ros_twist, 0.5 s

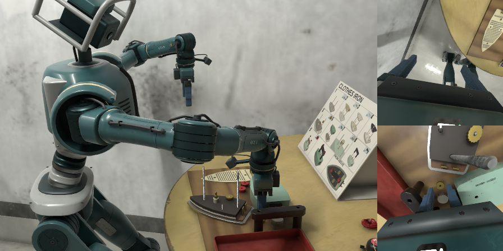R 487 -225 831, 0 0 -100, 20 98 0, 31. L 340 297 1008, 0 1 -100, 0 -100 -1, 110. Base. Camera 203 -1235 1467, 9 93 -35, 99 -10 -4

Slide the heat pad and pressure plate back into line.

right_twist: {linear: {x: -0.021, y: 0.021, z: 0.149}, angular: {x: 0.00, y: 0.01, z: -1.12}}
right_gripper: {position: 0.031}
left_twist: {linear: {x: 0.000, y: 0.000, z: 0.000}, angular: {x: 0.00, y: 0.00, z: 0.00}}
left_gripper: {position: 0.110}
cmd_vel: {linear: {x: 0.000, y: 0.000}, angular: {z: 0.000}}
